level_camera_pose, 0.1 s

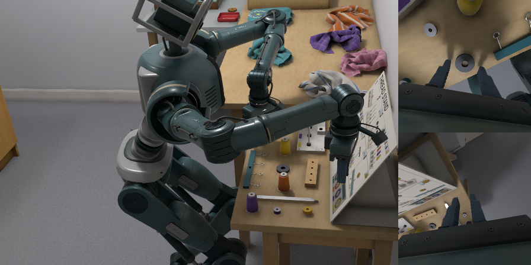R 282 817 1100, 1 100 0, -41 1 -91, 22. L 120 989 1591, 0 100 0, -82 -1 -57, 55. Base. Camera 1021, -5 52 86, 100 9 0
R571704525501600500459501409022 L530747648500600500418499443055 B500500500

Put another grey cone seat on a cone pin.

L530749648500600500418500442055
